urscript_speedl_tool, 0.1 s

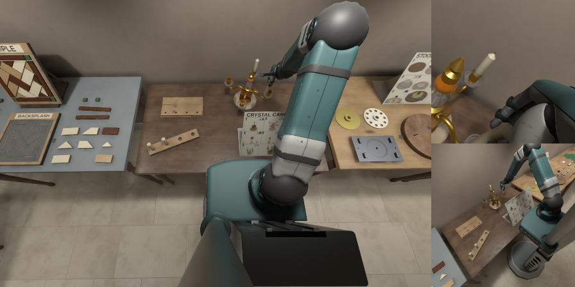R 297 726 639, 0 100 -1, 24 1 97, 14, tips 15 30 124, 24 57 125, 6 60 125. Base. Head 0 69. Camera 988, 0 93 36, 100 0 0

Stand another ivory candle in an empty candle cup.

speedl(in_tool([-0.048, 0.050, 0.017, 0.00, -0.07, 0.10]), a=5)
rq_move(255)
set_thumb([0.000, 0.000, 0.000])
set_index([0.000, 0.000, 0.000])
set_middle([0.000, 0.000, 0.000])
set_base([0.000, 0.000, 0.00])
set_head([0.00, 0.00])
